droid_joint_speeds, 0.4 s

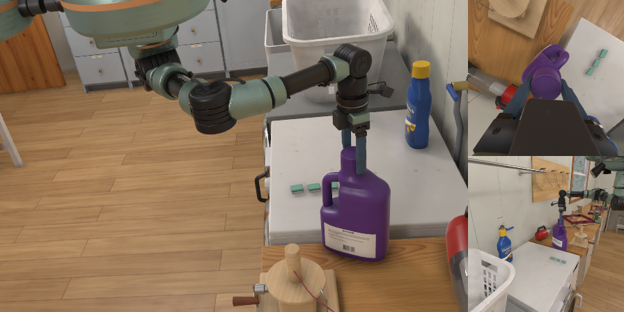R joints 64 93 -89 95 -88 92 13, 489 -127 1104, 0 -1 -100, -33 95 -1, 57. Torso joints 703. Camera 381 -1085 1777, -14 83 -55, 99 7 -14

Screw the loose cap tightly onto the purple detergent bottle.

[0.02, 0.09, 0.07, 0.04, 0.06, 0.08, -0.08, 0.41, 0.001]
